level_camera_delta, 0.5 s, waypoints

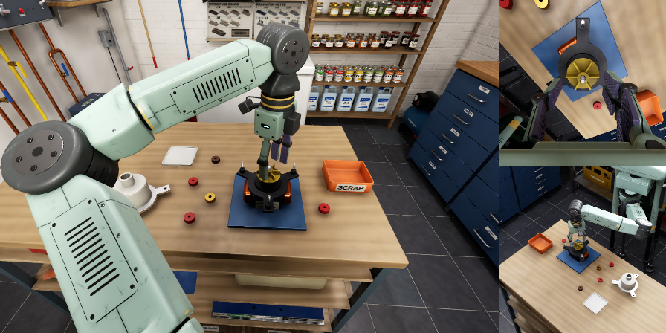R 52 339 408, 0 100 0, 55 0 84, 66. Base. Camera 474, 0 65 76, 100 0 0

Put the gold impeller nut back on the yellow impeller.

R424476501500485500476 B500500500
